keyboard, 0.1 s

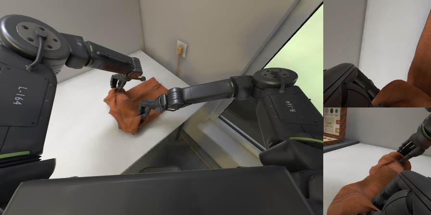R -102 457 254, -46 80 -39, -73 -9 68, 1, tips 12 29 105, 18 43 106, 2 43 106, -11 39 103, -23 40 92. L -251 457 431, -46 80 -39, 57 -7 -82, 1, tips 12 -29 105, 16 -43 106, 2 -41 106, -10 -39 102, -23 -40 92. Base. Head -3 56. Camera 1324, 0 83 55, 100 0 0

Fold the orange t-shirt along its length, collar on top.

R> a1 f3 x1 L> a1 f3 s1 x1
